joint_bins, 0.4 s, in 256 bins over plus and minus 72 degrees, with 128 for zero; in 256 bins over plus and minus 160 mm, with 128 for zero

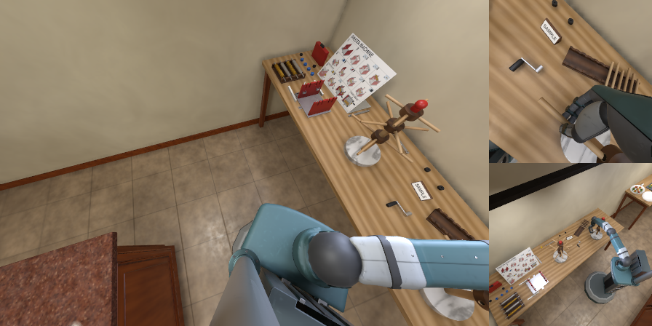R joints 65 70 47 67 -17, 325 -550 1013, -43 50 -75, 52 -55 -66, 6, tips 16 36 124, 23 58 125, 7 57 125. Torso joints 807. Base. Camera -5 200 1737, 38 19 -90, 45 -89 0

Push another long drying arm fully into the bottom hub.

129 129 126 129 127 0 128 128 128 128 128 128 128 128 128 128 128 128 128
